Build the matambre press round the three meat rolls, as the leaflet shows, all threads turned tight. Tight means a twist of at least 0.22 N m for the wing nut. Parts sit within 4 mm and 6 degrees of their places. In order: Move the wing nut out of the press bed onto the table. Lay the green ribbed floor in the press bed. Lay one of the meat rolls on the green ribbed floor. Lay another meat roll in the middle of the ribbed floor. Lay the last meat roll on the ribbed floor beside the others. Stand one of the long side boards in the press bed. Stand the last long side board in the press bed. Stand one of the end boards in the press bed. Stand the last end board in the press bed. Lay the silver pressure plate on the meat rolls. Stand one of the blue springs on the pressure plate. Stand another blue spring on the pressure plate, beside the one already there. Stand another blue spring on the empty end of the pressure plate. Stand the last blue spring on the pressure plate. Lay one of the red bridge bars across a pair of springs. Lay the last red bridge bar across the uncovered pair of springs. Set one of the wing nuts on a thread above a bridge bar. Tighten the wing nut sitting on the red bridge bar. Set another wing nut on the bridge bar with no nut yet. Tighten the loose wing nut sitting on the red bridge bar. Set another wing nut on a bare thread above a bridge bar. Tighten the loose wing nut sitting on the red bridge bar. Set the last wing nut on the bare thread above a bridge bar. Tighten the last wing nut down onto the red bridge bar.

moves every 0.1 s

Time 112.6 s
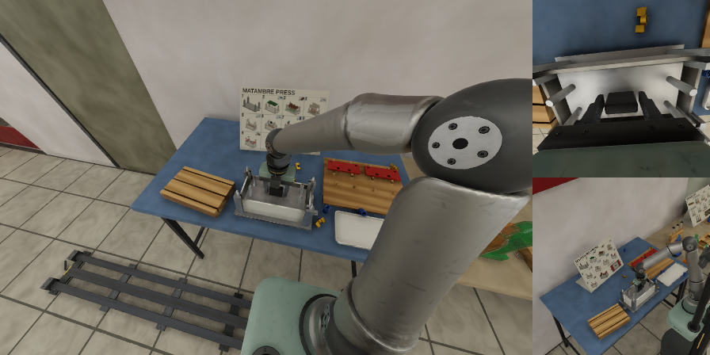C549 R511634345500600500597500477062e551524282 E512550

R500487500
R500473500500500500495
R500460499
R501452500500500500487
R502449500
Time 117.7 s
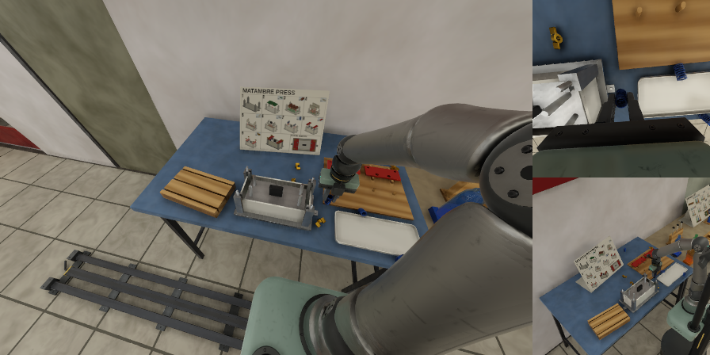C549 R558631338500600501597500477021e554520266 E512550

R482450502
R473455503
R464463504
R455475504
R449487504
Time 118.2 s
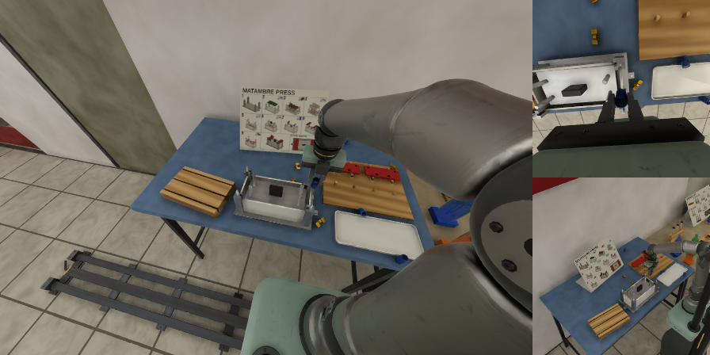C549 R538611340500600500597500477021e542518256 E512550

R447495505
R446499506
R445500505
R446500505
R446500505
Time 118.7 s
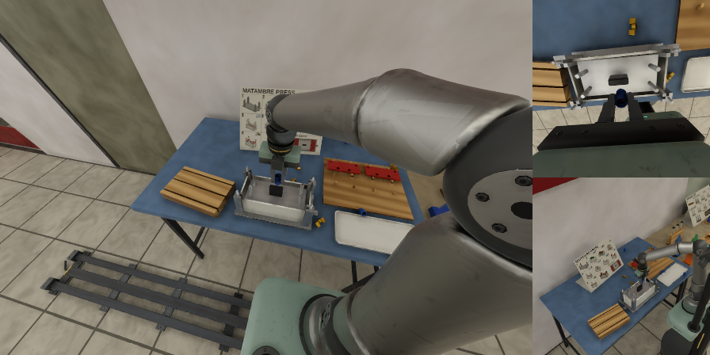C549 R509610343501600500597499477021e545519265 E512550

R447501505e507508535
R451504504
R459507504
R475511502
R491512501
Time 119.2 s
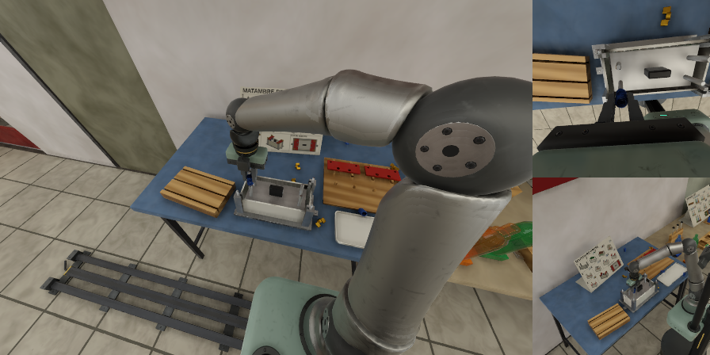C549 R488614345500600500597500477021e546524282 E512550

R499508500
hold
hold
hold
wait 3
R500505500
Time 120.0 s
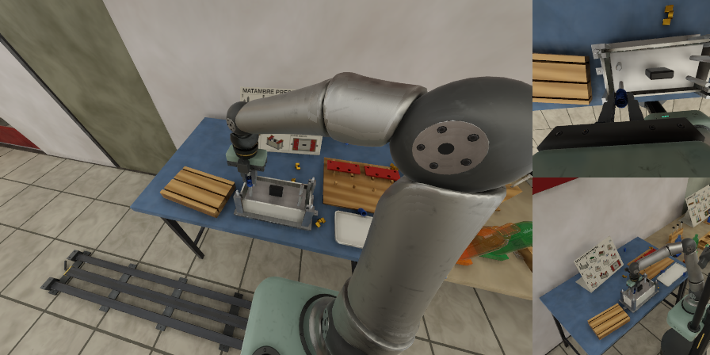C549 R488615345500600500597500477021e545524283 E512550

R500510499
R500511499
R500508500
R500505500
R500502500
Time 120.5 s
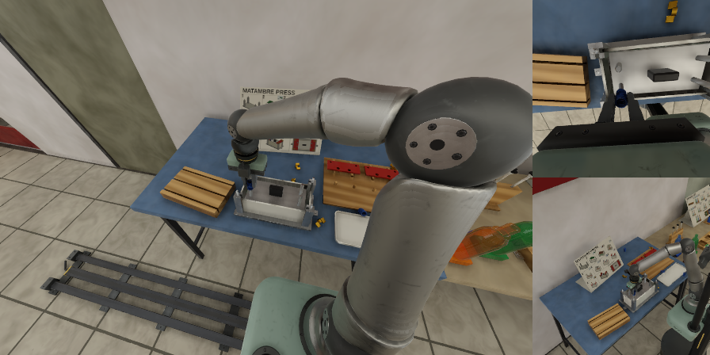C549 R488620344500600500597500477021e545525285 E512550

hold
hold
R500508500
R500517500
R500522500
R500521500
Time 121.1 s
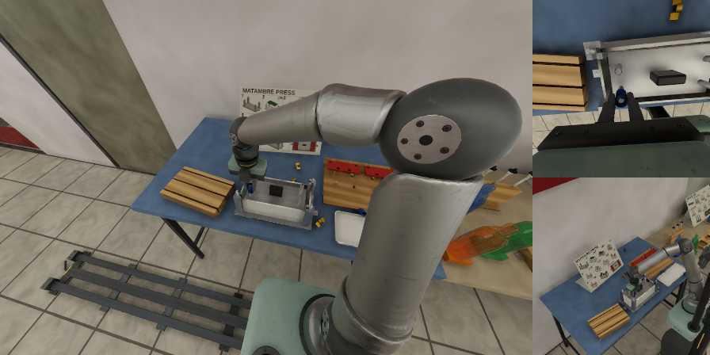C549 R488626344500600500597500477021e545526288 E512550

R500516500
R500511500
hold
hold
hold
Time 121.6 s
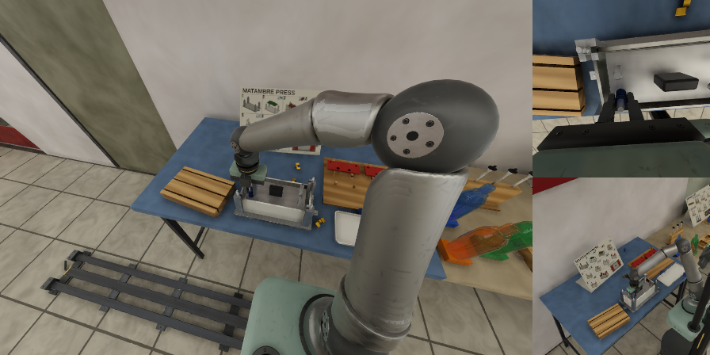C549 R488631344500600500597500477021e545528290 E512550

R500501500500500500510
hold
hold
hold
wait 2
R500486500
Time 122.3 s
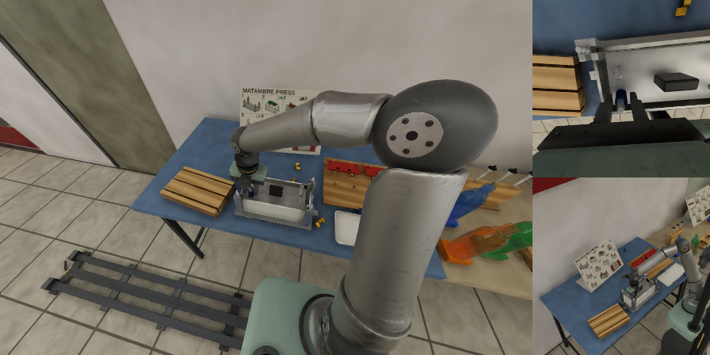C549 R488631344500600500597500477031e545528290 E512550

R500471500500500500510
R500458500e503492481
R501451500500500500508
R509451499
R519457497
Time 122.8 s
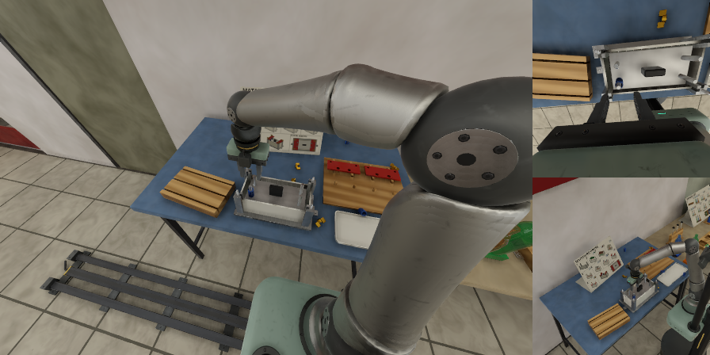C549 R491607344500600501597500477044e546523278 E512550

R535473496
R548489494
R553498494
R554500494501500499500
R554500494
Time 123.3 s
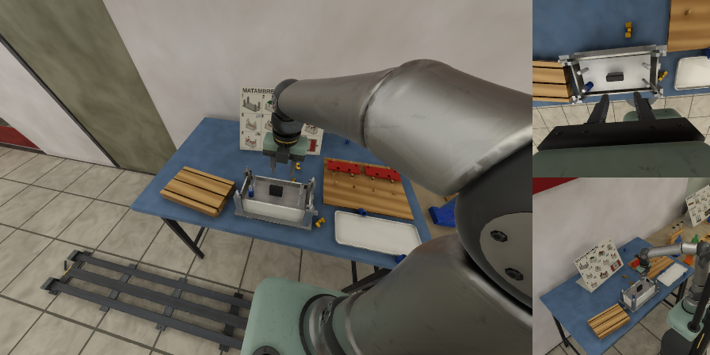C549 R517602341500600502597500477044e542518258 E512550

R553500493
R553500494
R554500493
R554500493
R553500494
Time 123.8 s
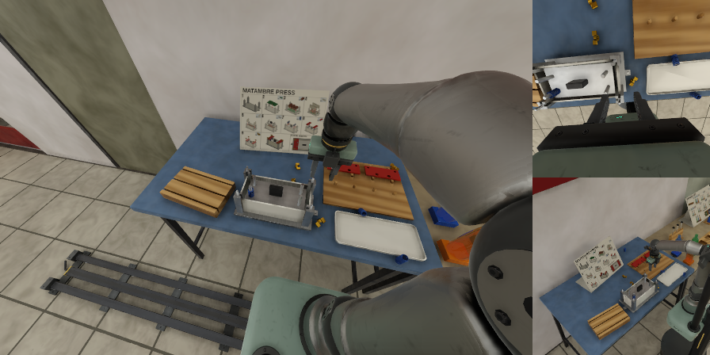C549 R547602337500600502597500477044e538518250 E512550

R553500494501500499500
R554501494
R554500493
R554501494
R553503494
